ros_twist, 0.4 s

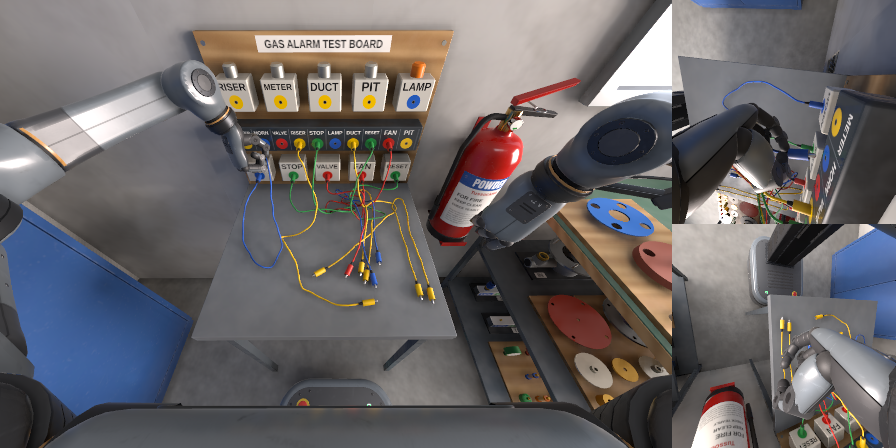R 407 -307 955, 63 -29 -72, -44 63 -64, 6, tips 17 30 108, 25 63 109, 6 44 75, -13 40 67. L 652 184 932, 53 -64 -56, 52 -28 81, 0, tips 15 -37 108, 24 -51 109, 6 -44 70, -13 -41 62. Base. Head 0 50. Camera 127 0 1280, 65 0 -76, 0 -100 0

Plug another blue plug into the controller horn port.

right_twist: {linear: {x: 0.000, y: 0.000, z: 0.000}, angular: {x: 0.00, y: 0.00, z: 0.00}}
right_gripper: {position: 0.006}
right_thumb: {thumb_x: 0.000, thumb_y: 0.000, thumb_z: 0.000}
right_index: {index_x: 0.000, index_y: 0.000, index_z: 0.000}
right_middle: {middle_x: 0.000, middle_y: 0.000, middle_z: 0.000}
right_ring: {ring_x: 0.000, ring_y: 0.000, ring_z: 0.000}
left_twist: {linear: {x: 0.010, y: -0.003, z: -0.006}, angular: {x: 0.04, y: -0.02, z: -0.09}}
left_gripper: {position: 0.000}
left_thumb: {thumb_x: 0.000, thumb_y: 0.000, thumb_z: 0.000}
left_index: {index_x: 0.000, index_y: 0.000, index_z: 0.000}
left_middle: {middle_x: 0.000, middle_y: 0.000, middle_z: -0.003}
left_ring: {ring_x: 0.000, ring_y: 0.000, ring_z: -0.003}
cmd_vel: {linear: {x: 0.000, y: 0.000}, angular: {z: 0.000}}
head: {pan: 0.00, tilt: 0.00}
